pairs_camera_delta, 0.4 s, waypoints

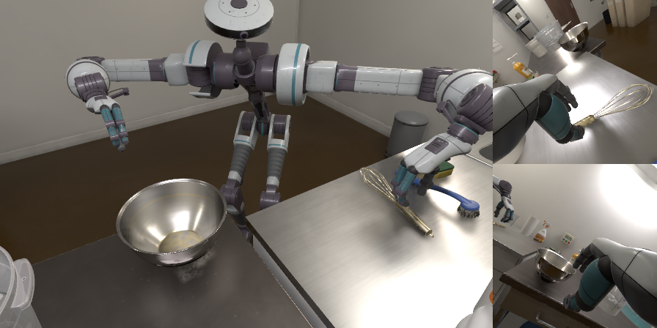R -366 -63 941, 33 94 -2, 36 -15 -92, 69, tips 21 13 153, 30 103 155, 6 103 154. L 423 74 825, 4 82 57, 93 -24 29, 45, tips 22 -25 153, 30 -91 155, 6 -91 154. Camera 616, -4 -83 -56

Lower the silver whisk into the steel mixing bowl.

R: position x=+0 y=+0 z=+0 grip=+1 thumb thumb_x=+0 thumb_y=+0 thumb_z=+0 index index_x=+0 index_y=+0 index_z=+0 middle middle_x=+0 middle_y=+0 middle_z=+0 | L: position x=+4 y=+42 z=+25 rotation rx=-0.5 ry=+0.5 rz=+0.2 grip=-10 thumb thumb_x=+0 thumb_y=-5 thumb_z=+0 index index_x=+0 index_y=+5 index_z=+0 middle middle_x=+0 middle_y=+5 middle_z=+0
